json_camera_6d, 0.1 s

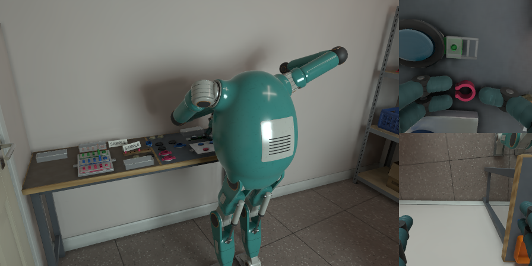R 516 -172 1774, -1 92 38, -90 16 -41, 126, tips 0 -75 146, 12 74 147, -12 74 147. L 98 45 1812, -3 92 38, 92 -13 37, 28, tips 0 23 129, 12 -22 131, -12 -22 130. Base. Camera 722, 1 -93 -38
{"right": {"position": [0.516, -0.172, 1.774], "rotation": [0.436, 0.346, -0.831, -0.900, 0.161, -0.406], "gripper": 0.126, "thumb": [0.000, -0.075, 0.146], "index": [0.012, 0.074, 0.147], "middle": [-0.012, 0.074, 0.147]}, "left": {"position": [0.098, 0.045, 1.812], "rotation": [-0.391, -0.361, 0.846, 0.920, -0.128, 0.371], "gripper": 0.028, "thumb": [0.000, 0.023, 0.129], "index": [0.012, -0.022, 0.131], "middle": [-0.012, -0.022, 0.130]}, "base": [0.000, 0.000, 0.000]}

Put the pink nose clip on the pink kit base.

{"right": {"position": [0.516, -0.172, 1.775], "rotation": [0.436, 0.346, -0.831, -0.900, 0.161, -0.406], "gripper": 0.126, "thumb": [0.000, -0.075, 0.146], "index": [0.012, 0.074, 0.147], "middle": [-0.012, 0.074, 0.147]}, "left": {"position": [0.098, 0.045, 1.813], "rotation": [-0.390, -0.361, 0.847, 0.920, -0.128, 0.369], "gripper": 0.027, "thumb": [0.000, 0.023, 0.129], "index": [0.012, -0.021, 0.131], "middle": [-0.012, -0.022, 0.130]}, "base": [0.000, 0.000, 0.000]}
